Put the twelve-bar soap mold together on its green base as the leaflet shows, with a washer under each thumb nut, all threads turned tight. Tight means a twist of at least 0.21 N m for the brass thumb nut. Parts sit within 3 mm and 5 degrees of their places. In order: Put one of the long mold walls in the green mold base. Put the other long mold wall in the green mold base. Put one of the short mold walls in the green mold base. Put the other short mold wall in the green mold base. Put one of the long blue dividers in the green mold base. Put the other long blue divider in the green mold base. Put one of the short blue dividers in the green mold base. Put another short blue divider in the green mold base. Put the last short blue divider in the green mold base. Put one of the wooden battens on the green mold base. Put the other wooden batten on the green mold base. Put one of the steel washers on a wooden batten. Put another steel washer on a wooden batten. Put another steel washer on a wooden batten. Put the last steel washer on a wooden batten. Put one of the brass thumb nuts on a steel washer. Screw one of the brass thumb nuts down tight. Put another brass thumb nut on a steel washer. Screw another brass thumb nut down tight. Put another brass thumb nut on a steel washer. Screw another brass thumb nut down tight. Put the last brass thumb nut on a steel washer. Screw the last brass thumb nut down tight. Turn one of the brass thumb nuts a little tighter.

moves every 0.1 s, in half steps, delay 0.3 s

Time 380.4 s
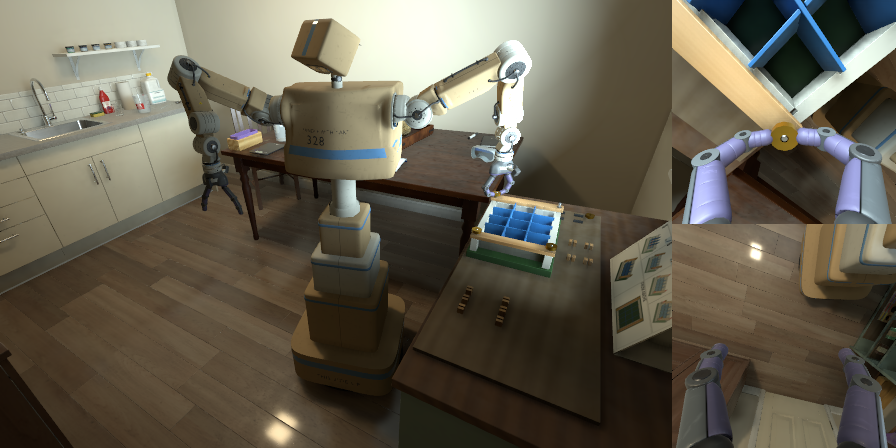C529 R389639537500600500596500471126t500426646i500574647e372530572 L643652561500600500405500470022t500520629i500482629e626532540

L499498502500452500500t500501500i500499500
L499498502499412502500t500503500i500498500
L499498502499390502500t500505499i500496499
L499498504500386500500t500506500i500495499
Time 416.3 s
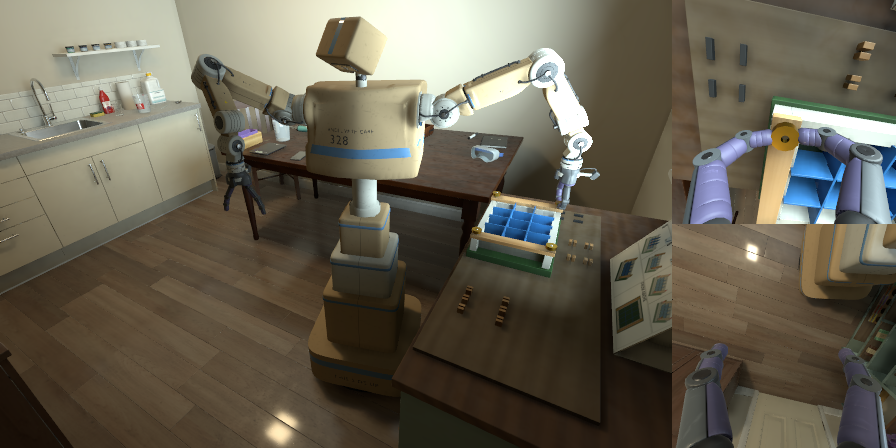C529 R410639535500600500596500471126t500426646i500574647e392530570 L687651533500600500446500416021t500521629i500483629e648537534

L502500501500622500500
L500500500500612500500
L500498500500572500500
L499498502498526499500
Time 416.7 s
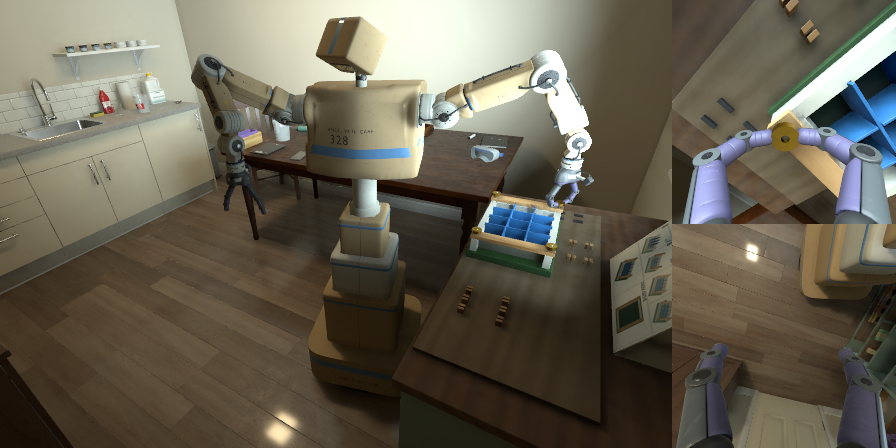C529 R410639535500600500596500471126t500426646i500574647e392530570 L687651533500600500401500488021t500521629i500483629e647540528

hold
hold
L499496502500496500500t500491496i500514493
L497494501499488502500t500497499i500505498
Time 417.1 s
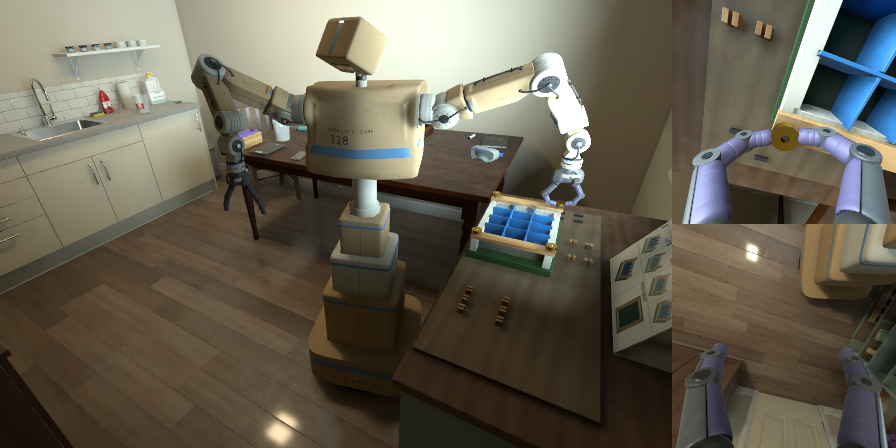C529 R410639535500600500596500471126t500426646i500574647e392530570 L687651533501600500402501521021t500521629i500483629e647540526

L497494501499450502500t500501500i500499500
L497494501500410500500t500503500i500498500
L498494503500388500500t500505501i500496500
L498496503500382500500t500506501i500494500
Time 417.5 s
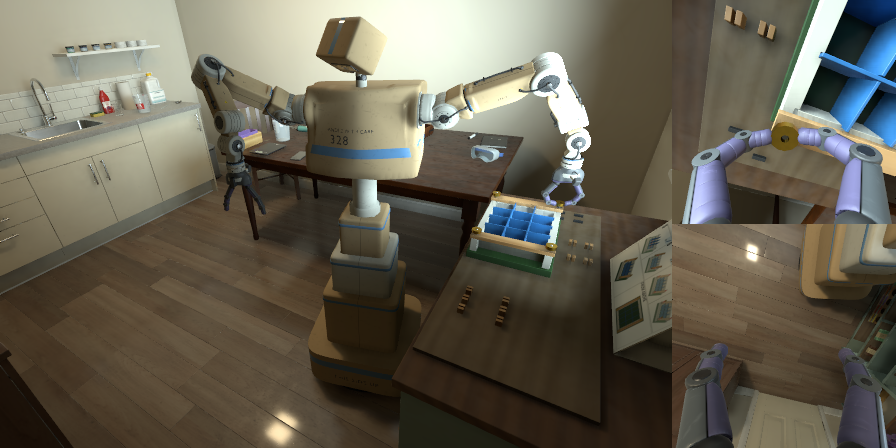C529 R410639535500600500596500471126t500426646i500574647e392530570 L687651533500600499400500505024t500522629i500481630e647540527

L498498503500380500500t500503500i500494500
L499498504500378500500i500496500
L501496503500380500500t500499500i500499500
L499496502500380500500
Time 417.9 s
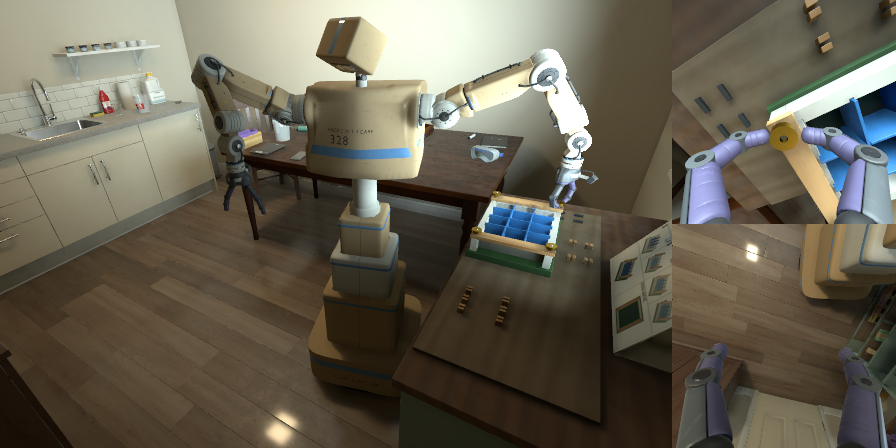C529 R410639535500600500596500471126t500426646i500574647e392530570 L687651533500600499430500428036t500527630i500475630e648537532

L499496502500382500500
L498498503500380500500
L498498503500382500500
L499496502500382500500
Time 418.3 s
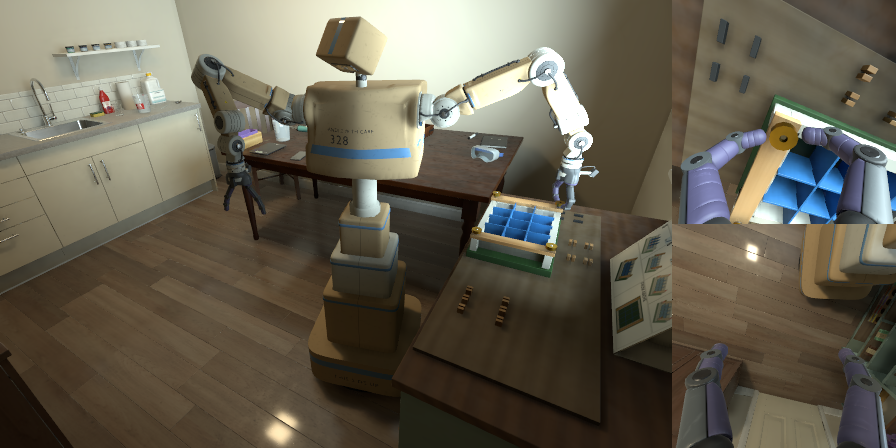C529 R410639535500600500596500471126t500426646i500574647e392530570 L687651533500600499511499401036t500527630i500474630e649536538

L501496503502380501500
L501496503502378501500
L499498502500380500500
L497498501500380500500
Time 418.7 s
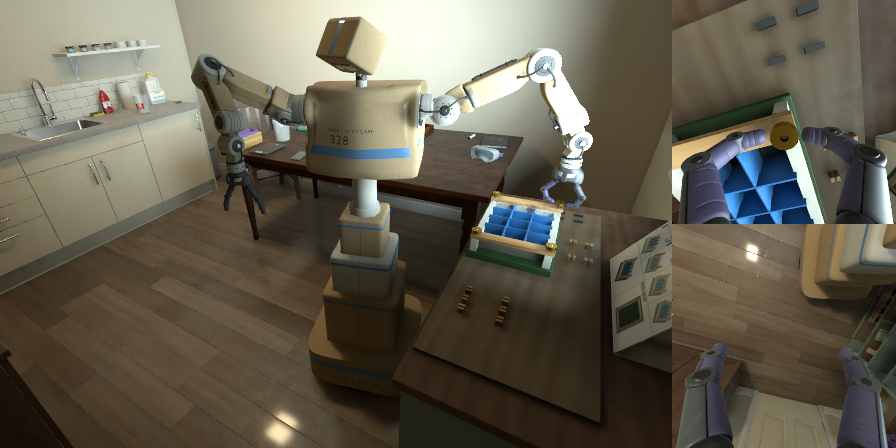C529 R410639535500600500596500471126t500426646i500574647e392530570 L687651533500600500583500445036t500526630i500474630e650536544

L499496502500380500500
L499496502500380500500
L499498502500382500500
L498498503500382500500
